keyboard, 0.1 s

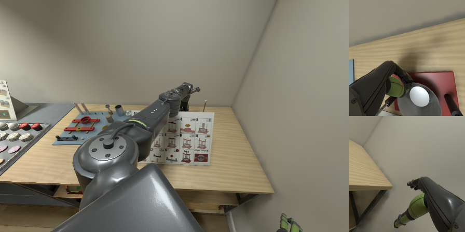R 354 575 27, 46 81 36, 64 -58 50, 96, tips 15 -12 123, 21 106 124, 4 106 125, -13 107 122, -28 104 102. L 87 589 643, 22 84 -49, 46 -54 -71, 0, tips 15 -38 124, 25 -49 125, 7 -52 125, -10 -43 56, -22 -42 51. Base. Head 51 43. Camera 646, 0 68 74, 100 0 0

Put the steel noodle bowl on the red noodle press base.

-
